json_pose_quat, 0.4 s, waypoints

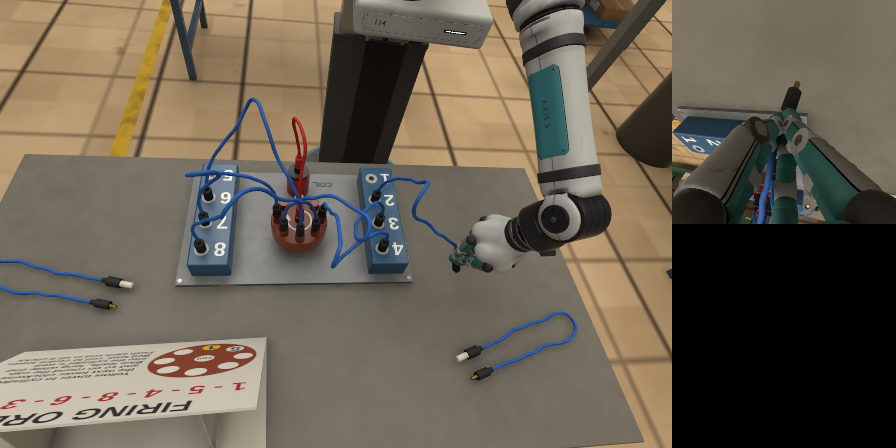R 683 132 905, -22 -22 -95, 58 -81 6, 0, tips 0 -6 148, 9 -3 151, 4 5 150, -4 11 152, -10 -5 152. Base. Camera 1037 -193 1537, -54 9 -84, -2 99 12
{"arm": {"position": [0.683, 0.132, 0.905], "rotation": [0.073, 0.943, 0.295, -0.137], "gripper": 0.000, "thumb": [0.000, -0.006, 0.148], "index": [0.009, -0.003, 0.151], "middle": [0.004, 0.005, 0.150], "ring": [-0.004, 0.011, 0.152], "little": [-0.010, -0.005, 0.152]}, "base": [0.000, 0.000, 0.000]}

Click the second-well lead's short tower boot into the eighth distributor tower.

{"arm": {"position": [0.688, 0.135, 0.891], "rotation": [0.079, 0.956, 0.248, -0.135], "gripper": 0.032, "thumb": [0.000, 0.017, 0.133], "index": [-0.027, 0.009, 0.127], "middle": [-0.017, -0.023, 0.127], "ring": [0.016, -0.022, 0.127], "little": [0.028, 0.009, 0.127]}}
